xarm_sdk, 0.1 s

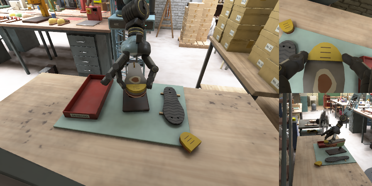R 870 168 163, 65 7 -76, 16 -99 4, 73, tips 0 -50 176, 30 114 166, 0 46 178, -30 118 163. Camera 1298 213 458, -78 -6 -62, -9 100 1
arm.set_servo_cartesian([870.1, 167.7, 163.3, 177.2, -40.7, 10.8])
arm.set_gripper_position(407)
arm.move_thumb(0.0, -49.8, 175.6)
arm.move_index(30.3, 114.4, 165.8)
arm.move_middle(0.0, 46.5, 177.9)
arm.move_ring(-30.3, 118.2, 162.6)

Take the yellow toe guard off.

arm.set_servo_cartesian([868.9, 167.5, 171.8, 177.1, -40.7, 10.9])
arm.set_gripper_position(322)
arm.move_thumb(0.0, -21.6, 169.7)
arm.move_index(30.3, 109.4, 169.2)
arm.move_middle(0.0, 6.5, 166.9)
arm.move_ring(-30.3, 110.1, 168.7)
